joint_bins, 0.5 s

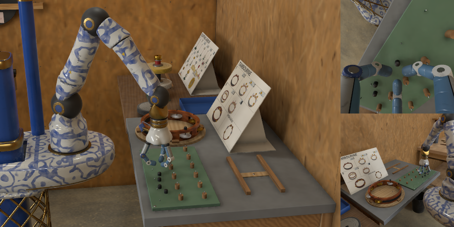R joints 33 18 0 125 0 37 -35, 364 -201 905, 0 0 -100, 100 3 0, 21, tips 0 -19 132, 16 9 132, -16 10 132. Torso joints 522. Base. Camera 71 -1758 1705, 19 91 -36, 98 -21 0

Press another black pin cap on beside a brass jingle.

128 140 128 131 128 113 128 38 128 128 128 128 128 128 128 128 128 128 128 128 128
